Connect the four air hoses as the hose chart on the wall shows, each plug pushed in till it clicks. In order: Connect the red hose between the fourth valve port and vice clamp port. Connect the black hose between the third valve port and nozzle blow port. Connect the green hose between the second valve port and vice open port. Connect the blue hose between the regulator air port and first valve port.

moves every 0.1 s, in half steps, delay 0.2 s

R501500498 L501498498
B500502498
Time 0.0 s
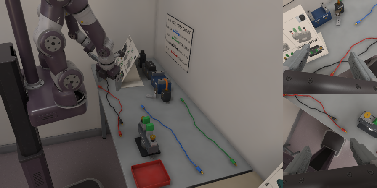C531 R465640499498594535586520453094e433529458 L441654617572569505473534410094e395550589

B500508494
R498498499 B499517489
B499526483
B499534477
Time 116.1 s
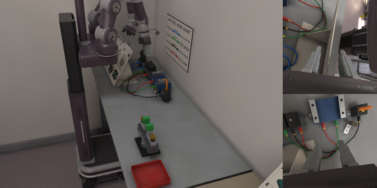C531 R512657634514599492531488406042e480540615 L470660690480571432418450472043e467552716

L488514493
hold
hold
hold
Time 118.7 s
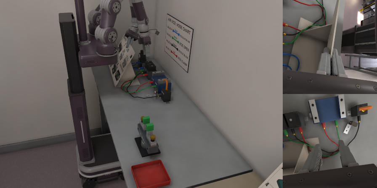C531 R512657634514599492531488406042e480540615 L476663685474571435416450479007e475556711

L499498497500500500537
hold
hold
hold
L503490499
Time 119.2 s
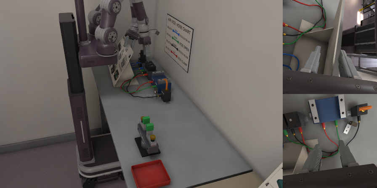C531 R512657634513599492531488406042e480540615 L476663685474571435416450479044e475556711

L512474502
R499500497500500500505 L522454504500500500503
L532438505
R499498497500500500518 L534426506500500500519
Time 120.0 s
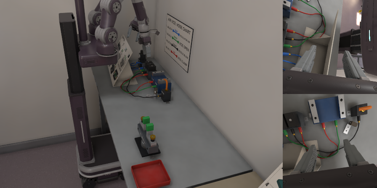C531 R512657634514599492531488406084e480540615 L486640687474571435416450479084e467545704

L506458500
R499500497 L504474499
L501488498
hold
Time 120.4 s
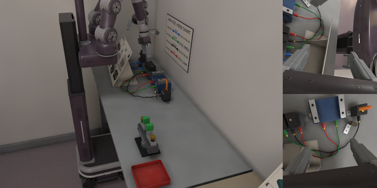C531 R512657634514599491531487406094e480540615 L488633688474571435416450479094e463541701

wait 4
L498500499
hold
hold
hold
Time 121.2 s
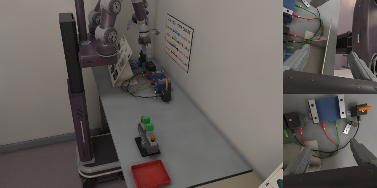C531 R512657634514599491531488406094e480540615 L488633688474571434416450479094e463541702

L488518498502500501492
L476540496502500501476
L463564495
L456578497500500500486
L453584496
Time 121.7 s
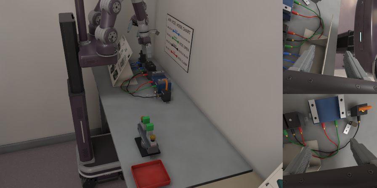C531 R512657634514599491531488406094e480540615 L483643687474571434416450479057e466544704

L455582496503500499491
L461568496503500499500
L470552495502500501497
L478534496
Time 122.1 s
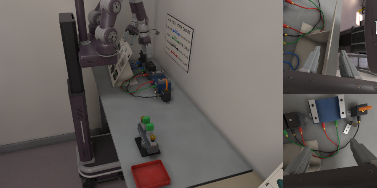C531 R512657634514599491531488406094e480540615 L474659687474570434416450479044e471552711

L488518498
L494506498
hold
hold
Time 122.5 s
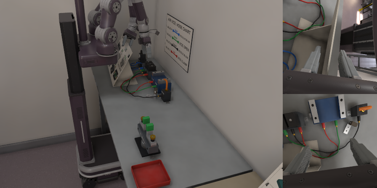C531 R512657634514599491531488406094e480540615 L472663687474571434416449479044e472555714

L499498497501500498460
L499498497501500498460
L499498497500500500460
hold
L499498497500500500460
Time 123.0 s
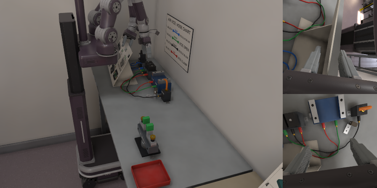C531 R512657634514599491531488406094e480540615 L472663687474571435416450479044e472555714

L498498499500500500490
hold
L501498496
L506496496
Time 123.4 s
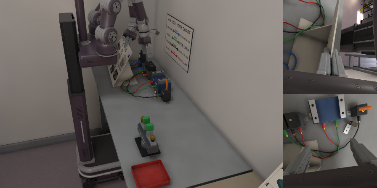C531 R512657634514599491531487406094e480540615 L472663687474571434416450479007e472556714

L508496496
L510496497
L513496494
L517498493501498498500
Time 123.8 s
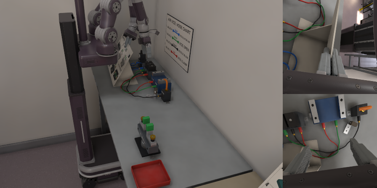C531 R512657634514599491531487406094e480540615 L473663687473571435416450480007e473556713

L520498492
L520498492
L515498495
L510500495
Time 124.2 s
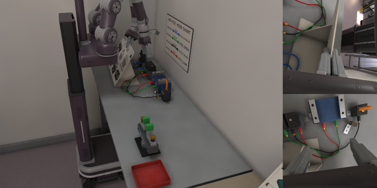C531 R512657634514599491531487406094e480540615 L477663686473571434416449480007e475556711

L508500496
L508500496
hold
hold
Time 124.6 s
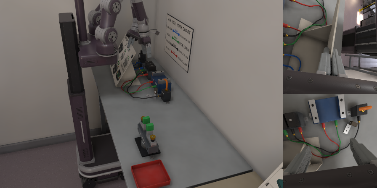C531 R512657634514599491531487406094e480540615 L479663685473570434416449480007e476557711

hold
L501500498503496499529
hold
hold
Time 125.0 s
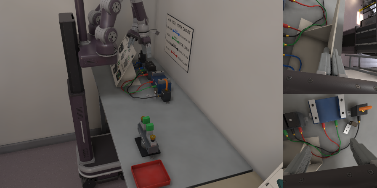C531 R512657634514599491531487406094e480540615 L479663685474571434416449479025e476557711

L497498497501500498500
hold
hold
hold
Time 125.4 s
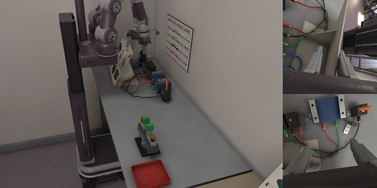C531 R512657634514599491531488406094e480540615 L479663685475571434416450478036e475557711

L499498497500500500464
hold
hold
hold
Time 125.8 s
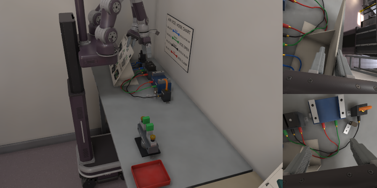C531 R512657634514599491531488406094e480540615 L479662685475571434416450479008e475556711

hold
L510506497
L511504493
L512504490
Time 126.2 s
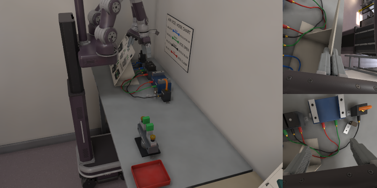C531 R512657634514599491531488406094e480540615 L479662685473570434416449480008e476556711

L514504486505496498500
L516504486
L516504486504496499500
L514504486
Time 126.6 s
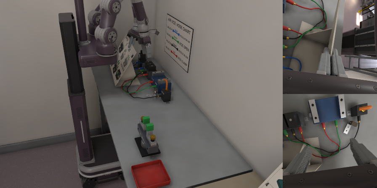C531 R512657634514599491531487406094e480540615 L481662683474570433416449480008e477557709

L511506487505496498500
L510508489505496498500
L507508492505496498540
L506508494504496499540
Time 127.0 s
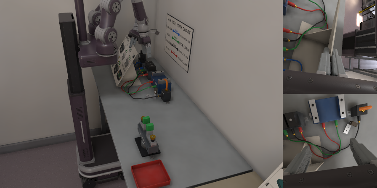C531 R512657634514599491531487406094e480540615 L483662682474570433416449479008e477557708

L503504492503496499528
hold
hold
L498498499
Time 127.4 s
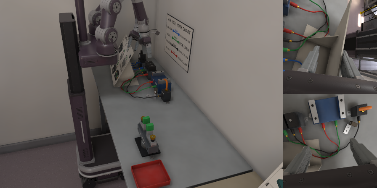C531 R512658634514599491531488406094e480540615 L484663681476571434417450477051e478557708

hold
hold
hold
L496500499
L494500498
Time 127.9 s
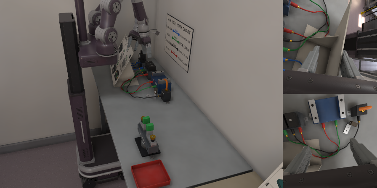C531 R512657634514599491531488406094e480540615 L483663681476571434417450477051e478557708

L493498495
L491498495
L489498494
L489498496
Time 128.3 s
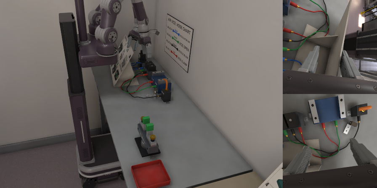C531 R512657634514599491531488406094e480540615 L482663680476571434417450476051e477556708

L491498497
L491498497
L491500495
L491500495
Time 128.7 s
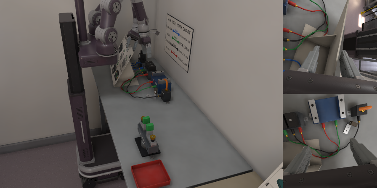C531 R512657634514599491531488406094e480540615 L480663680476571434417450476051e477556708

hold
hold
hold
L506482500
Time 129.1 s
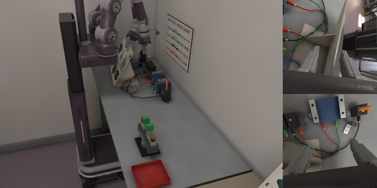C531 R512657634514599491531488406094e480540615 L480663680476571434417450476051e476556708

L516462502500500500503
L528444504
L533432503500502500515
L534420506
L530416505499500502517
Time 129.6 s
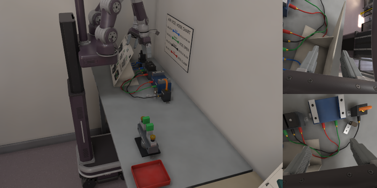C531 R512657634514599491531487406094e480540615 L484655681476571434416450476067e473549704

L522422504
L515436501498500499509
L508452501498500499500
L504466499
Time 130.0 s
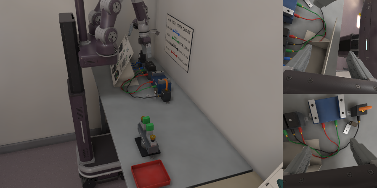C531 R512657634514599491531488406094e480540615 L490639682476572435417450476094e466542700

L503480499
hold
L498498499
hold
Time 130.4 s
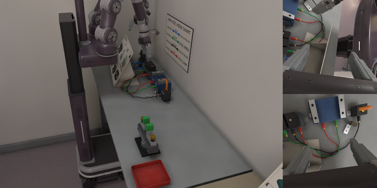C531 R512657634514599491531488406094e480540615 L491633682476571434417450477094e464541699

hold
hold
hold
hold
